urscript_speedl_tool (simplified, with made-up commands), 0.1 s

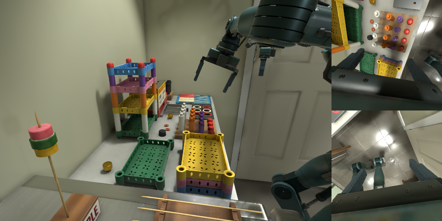R 497 146 912, 0 100 0, 48 0 88, 110. L 172 148 665, -34 94 7, 91 35 -22, 110. Base. Camera 379, -1 36 93, 100 2 0

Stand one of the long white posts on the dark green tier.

right: speedl(in_tool([0.000, 0.000, 0.000, 0.00, 0.00, 0.00]), a=5)
right: rq_move(0)
left: speedl(in_tool([-0.007, -0.025, 0.026, 0.23, 0.03, -1.21]), a=5)
left: rq_move(0)
set_base([0.000, 0.000, 0.00])
